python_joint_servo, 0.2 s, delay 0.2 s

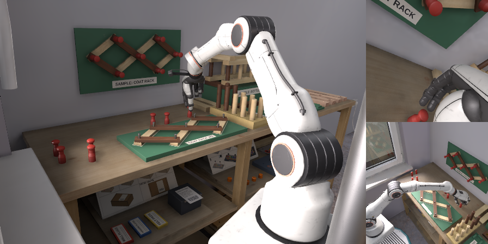R joints 31 40 71 -35 35 18, 732 -451 63, -1 -14 -99, 73 -68 9, 34, tips 22 39 177, 33 94 178, 9 94 178, -14 57 94, -30 56 84. Torso joints 371. Base. Camera -71 601 444, 59 -74 -34, -77 -63 3
arm.servo_j([0.545, 0.706, 1.234, -0.604, 0.619, 0.323])
arm.gripper.move(0.034)
arm.move_thumb(0.022, 0.039, 0.177)
arm.move_index(0.033, 0.094, 0.178)
arm.move_middle(0.009, 0.094, 0.178)
arm.move_ring(-0.014, 0.057, 0.094)
arm.move_little(-0.030, 0.056, 0.084)
torso.move(0.371)
base.move(0.000, 0.000, 0.000)

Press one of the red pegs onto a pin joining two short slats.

arm.servo_j([0.545, 0.720, 1.258, -0.623, 0.579, 0.369])
arm.gripper.move(0.033)
arm.move_index(0.033, 0.093, 0.178)
arm.move_ring(-0.014, 0.057, 0.093)
